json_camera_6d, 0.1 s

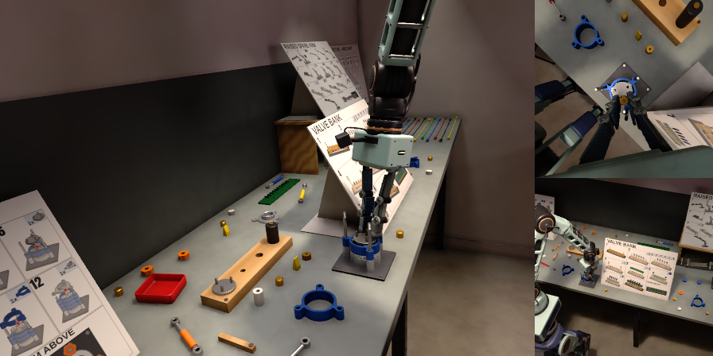R 207 93 699, -6 98 21, -48 -22 85, 16. Base. Camera 411, -12 -94 -31
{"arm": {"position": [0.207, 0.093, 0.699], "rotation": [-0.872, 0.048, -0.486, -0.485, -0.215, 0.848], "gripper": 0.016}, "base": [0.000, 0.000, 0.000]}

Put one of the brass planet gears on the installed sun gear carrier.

{"arm": {"position": [0.207, 0.093, 0.699], "rotation": [-0.873, 0.048, -0.486, -0.484, -0.215, 0.848], "gripper": 0.031}, "base": [0.000, 0.000, 0.000]}
